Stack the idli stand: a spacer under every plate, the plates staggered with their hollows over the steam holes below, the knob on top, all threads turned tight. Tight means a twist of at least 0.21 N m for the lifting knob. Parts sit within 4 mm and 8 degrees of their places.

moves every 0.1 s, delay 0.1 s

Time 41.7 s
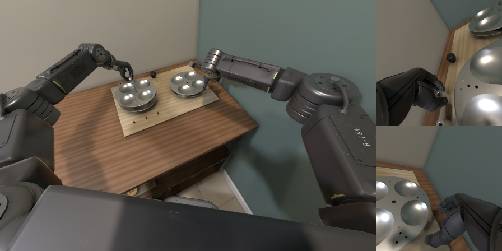C556 R520610383485599508547500588059t513503604i518575605m503576605r490576602l477576591e570557305 L421612397500600500463500407011t513472604i520449605m505447605r492465547l482465543e397565303

L514443475500495500500e483475489
L516440473500495500500
L518441469500494500500
L521445465499493500500
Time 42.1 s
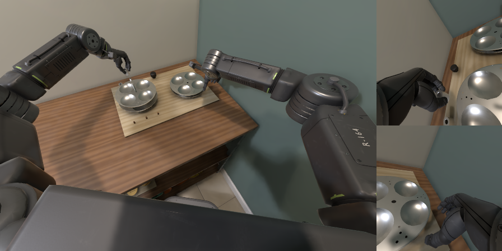C556 R520610384485599508547500588059t513503604i518575605m503576605r490576602l477576591e570557305 L425592390500600501469501405011t513472604i520449605m505447605r491464547l482465543e390557297

L524459459499492500500
L526474455499491500500
L525490458500492499500
L520500465500493499500
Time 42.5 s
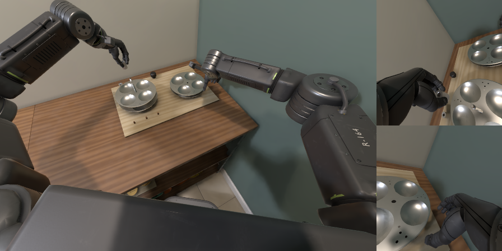C556 R520610384485599508547500588059t513503604i518575605m503576605r490576602l477576591e570557305 L432580379499600501477501403011t513472604i520449605m505447605r491464547l482465543e387554294

L514509477
L508512487499498500500
L504510494
hold
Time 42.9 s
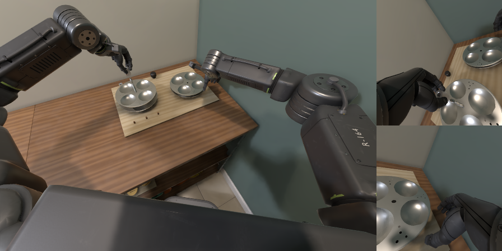C556 R520610384485599508547500588059t513503604i518575605m503576605r490576602l477576591e570557306 L437582370500600501483501401011t513472604i520449605m505447605r491464547l482465543e384554291

hold
hold
hold
L501502499
L501506499
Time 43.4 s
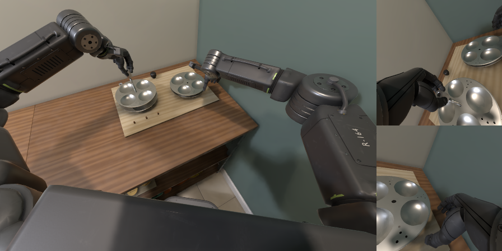C556 R520610384485599508547500588059t513503604i518575605m503576605r490576602l477576591e570557305 L437583369500600500483500401011t513472604i520449605m505447605r491464547l482465543e384554290

L501508499
L501509499
L501511499
L501514499
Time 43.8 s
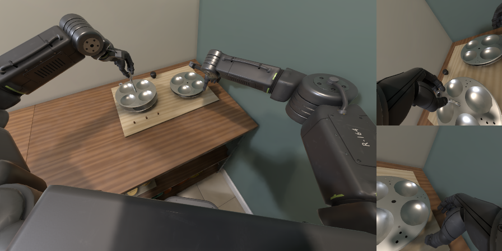C556 R520610384485599508547500588059t513503604i518575605m503576605r490576602l477576591e570557305 L437586369500600500483500401011t513472604i520449605m505447605r491464547l482465543e384555290

L501519500
L501525499
L501532499
L501535499
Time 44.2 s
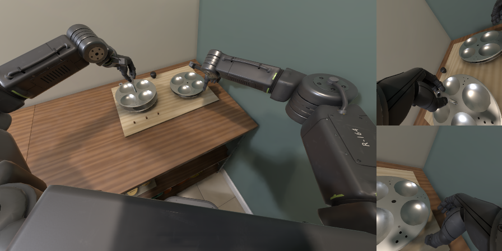C556 R520610384485599508547500588059t513503604i518575605m503576605r490576602l477576591e570557306 L437592370500600500483500401011t513472604i520450605m505447605r491464547l482465543e384557290

L501532499
L501525499e501506500
L500514499e501502501
L501506499e501501501
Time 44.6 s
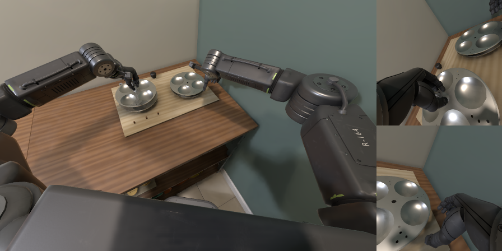C556 R520610384485599508547500588059t513503604i518575605m503576605r490576602l477576591e570557306 L437603370500600500483500401011t513472604i520450605m505447605r491464547l482465543e384560289

Le501499502
hold
hold
hold
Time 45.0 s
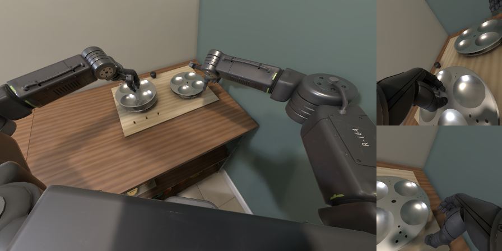C556 R520610384485599508547500588059t513503604i518575605m503576605r490576602l477576591e570557306 L437604370500600500483500401011t513472604i520450605m505447605r491464547l482465543e383560289

hold
R500499499500501500500 Lt499495498i499502499m500503499
R500499498500502500500 L500500499t499500500i500501500m500501500
R500499497500503500500 L500499499t500501500i500499500m500499500
R499500496 L500496499t500501500i500498500m500498500
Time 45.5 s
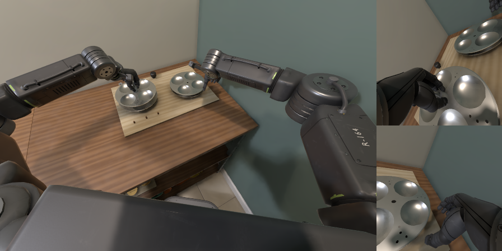C556 R520610384485599508548500588059t513503604i518575605m503576605r490576602l477576591e570557306 L437604370500600500483500401012t513473604i520450605m505447605r491464547l482465543e383559289

R500499497500502501500 L501488499t500501500i500497500m500497500
L501478499t500502500i500497500m500497500
R501499498 L501464499t500509500i500490500m500492500r500500502l500501503
L503455501t500515500i500485500m500487500r500501503
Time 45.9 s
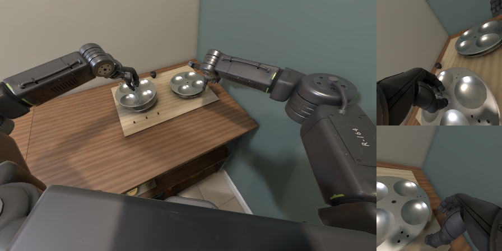C556 R520610383485598509550500587059t513503604i518575605m503576605r490576602l477576591e570557306 L437601370500600500483500401017t513476604i520447605m505444605r491464547l482465543e383559289

L515464513500502498500t500518500i500482500m500483500r500502506l501502505
L528481527499504496500t500515500i500485500m501486500r500500504l500500503
L538501538498506495500r500500502l500500503
R501500500 L543514544498506494500r500500502
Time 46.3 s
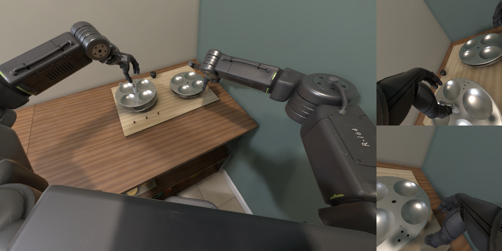C556 R520610383485598509550500587059t513503604i518575605m503576605r490576602l477576591e570557306 L443590375503600499480500402055t513494605i520427605m505426605r491466552l482466547e390557297

L545522546498506494500m500499500r500500502
L546525546499506494500l501500501
L546526546500507494500r500500502
L545526545500507494500
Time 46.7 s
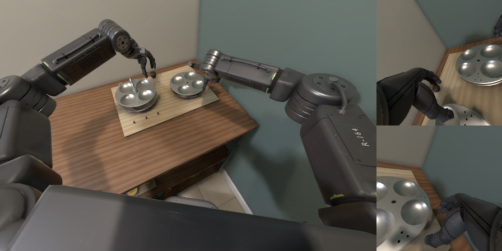C556 R520610383485598509550500587059t513503604i518575605m503576605r490576602l477576591e570557305 L457596391509599496473498404060t513497604i520425605m505424605r491465554l482466549e406561310

L541527541500506494500l500501501
L534528534500504495500
L523527521
L512523511501501499500
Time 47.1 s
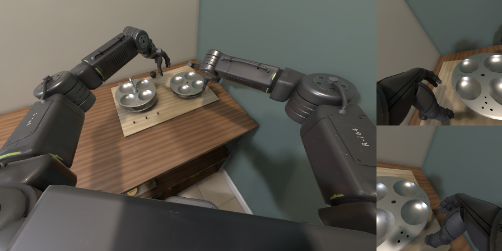C556 R520610383485598509550500587059t513503604i518575605m503576605r490576602l477576591e569557305 L469604403515599493467499406060t513497604i520425605m505424605r491466555l482467550e421564316

L505515503
hold
hold
hold
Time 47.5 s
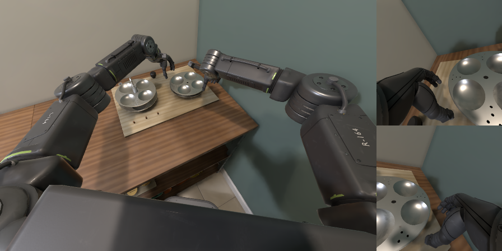C556 R520610383485598509550500587059t513503604i518575605m503576605r490576602l477576591e570557305 L472610406516598494466500406060t513497604i520425605m505424605r491466555l482467550e427566318

hold
R500504499 L500504498
R499508499 L501508498e505501501
R499513500 L501512498500500499500e505503500
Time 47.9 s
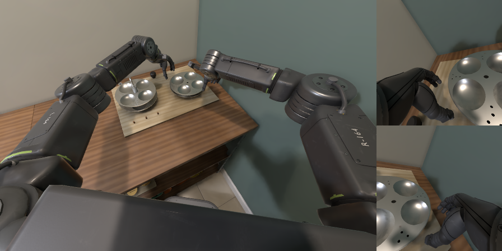C556 R520611383485598509550500587059t513503604i518575605m503576605r490576602l477576591e569557305 L472611406516599494466500406060t513497604i520425605m505424605r491466555l482467550e427567318

R499515500 L502513497
R499515500 L502513497
R498512500 L503511496
R497508501 L504508496
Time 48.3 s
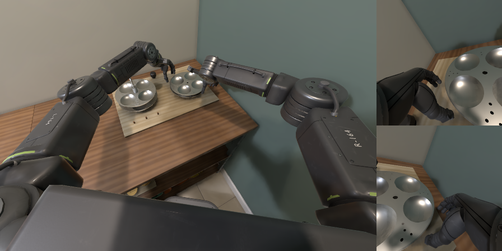C556 R519616383485598509550500587059t513503604i518575605m503576605r490576602l477576591e568560305 L472616406517598494466500406060t513497604i520425605m505424605r491466555l482467550e428568317

R496505501 L505504496
R495502501 L506501496
R495500501 L506500496
R495499501 L506499496
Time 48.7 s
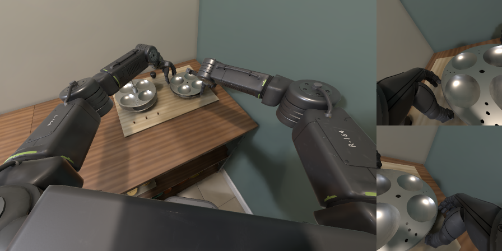C556 R517618384485598508550500587059t513503604i518575605m503576605r490576602l477576591e566562306 L474618405517598494466500406060t513497604i520425605m505424605r491466555l482467550e428569317

R496499501 L506499496
R497499500 L504499496
R498498500 L503498497
R499493499 L502493497
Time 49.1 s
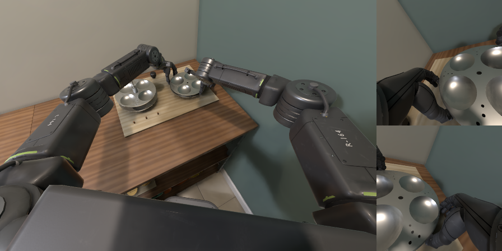C556 R516618384485598509550500587060t511503604i517576605m503576605r490576602l477576591e564562306 L475618404517598494466500406060t511497604i520424605m505424605r491466555l482467550e428570317

R499487499 L501487497
R497482498500499500500t503500500 L499481496500499500500t503500500
R493479497500497500500t504500500 L494478494500498500500t504499500
R486477496500495500500 L486476489500496500500
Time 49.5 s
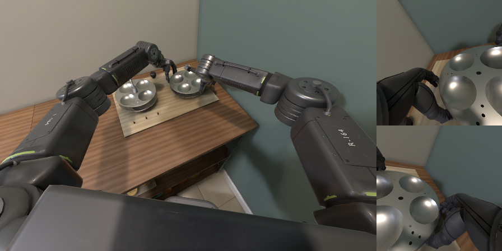C556 R516614384485598508550500587060t510503604i517576605m503576605r490576602l477576591e565560306 L475614404517598494466500406060t510497604i519424605m505424605r491466555l482467550e427568317

R479475495500492500500 L477475483500493500500t505499500
R471472493500490500500t504500501e487485504 L468473478500491500500i501501501
R466470492500489500500t505500501 L462470474500489500500t506500501
R463468491501488500500 L459468472500488500500i502501501
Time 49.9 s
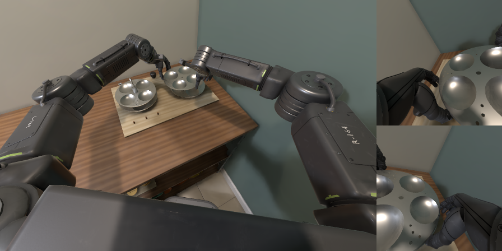C556 R508605383485599507541500591060t511503605i517576605m503576605r490576602l477576591e562555307 L465605398517598496476500403060t511497604i519424606m505424605r491466555l482467550e412565312

R462468491500487500500 L459467471500487500500e457484478
R462467492500487500500t504500500i501499500 L460467471500487500500t506499500i502502500
R461467491500487500500t502505500i501496500m500498500 L460468471499487500500t503497500i501500500m500502500
R460468491500486500500 L459469471499487500500t502494500i500501500m500503500r500500498l501500498
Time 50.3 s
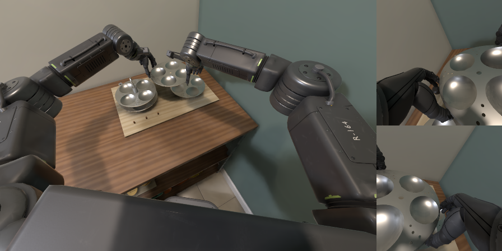C556 R497596381484599505529500596061t511502605i517576605m503576605r490576602l477576591e558552308 L453596391517598499488501401060t512497605i520424606m505424605r491466555l482467550e401561306

R458471491500486501500t502506500 L458472470499487500500t501494500
R456476491500485501500t502504500i501498500e471490500 L457476468500486500500i500503500r500500498
R454481491501485501500t502502500m500501500e467491500 L456481467500485500500t502498500r500500498l500500498
R452488490501485500500t502501500i501499500e466494497 L454487466499485500500t503499500m500499500r500500498
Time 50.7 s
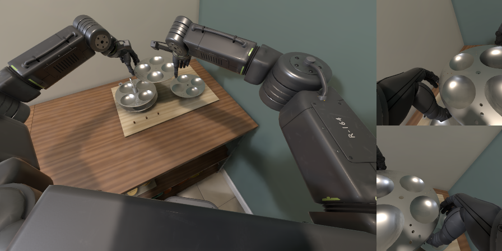C556 R484587379483599502513500599056t510506604i517575605m503574605r490576602l477576591e551548308 L438588381518598501504501400056t510494604i519423606m505427605r491466553l482467548e390557297

R451493490501484500500t502500500 L454493466499485500500t503500500l500499499
R453497490500485500500 L457497468499486500500t503500500i501502500
R456499491500486501500t503500501 L461500470500487500500m500499500r500500501l500500501
R465503492500489501500i501499501 L469503476500489500500t502500501i501501500
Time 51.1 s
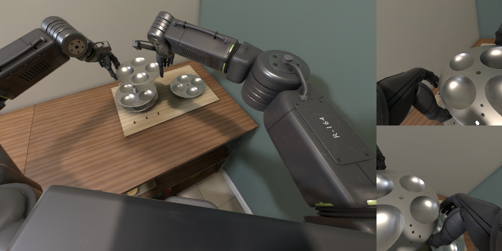C556 R468585376484599499496500600058t510505604i517576605m503575605r490576602l477576591e540546307 L423585371517598504521500402057t510495604i519424605m505426605r491466552l482466547e380555284

R474507493501491501500t503500500 L478507481500492500500m500499500
R484511495 L487510488r500500501l501500501
R491512497t503503500i501498500 L494512493499498500500
R496509497t502504500i501497500 Lt503496500i501503500m500501500
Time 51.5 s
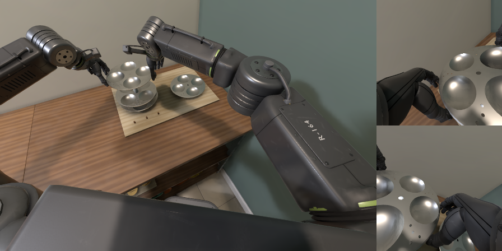C556 R460588375483599498487500599059t510504604i517576606m503575605r490576602l477576591e532548306 L415588365517598506529500404059t510496605i519424605m505425605r491466553l482467548e376554276

R498504497500499500500t502503501i501498500 L501504498t503494500m500502500r500500499l500500499
Rt502502500 Li501504500r500500498l500500498
Rt502501500i501499500 Lt503497500i501503500m500501500
Rt502500500 Lt502499500i501502500m500499500r500499498l500499499
